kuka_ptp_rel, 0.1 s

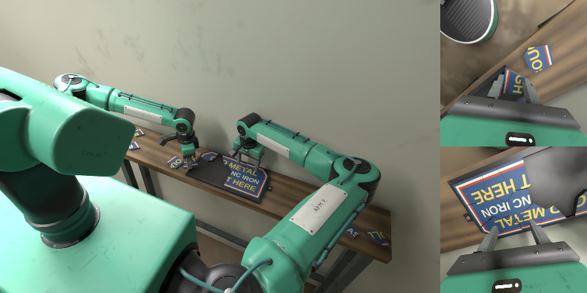R joints 88 26 -99 88 83 -79 72, 643 -90 54, 8 -1 -100, 14 99 0, 70. L joints 94 34 -107 105 89 -75 21, 554 134 50, -1 1 -100, 75 66 0, 43. Torso joints 636. Base. Camera -25 -283 780, 67 31 -68, 43 -90 0

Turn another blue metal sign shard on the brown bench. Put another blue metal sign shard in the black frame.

R: PTP_REL {A1 -0.07, A2 3.42, A3 -0.03, A4 1.26, A5 -0.28, A6 0.39, A7 -1.41}
L: PTP_REL {A1 -0.09, A2 -3.53, A3 0.08, A4 -1.46, A5 -0.08, A6 0.27, A7 -5.86}
L: GRIP(37.6)
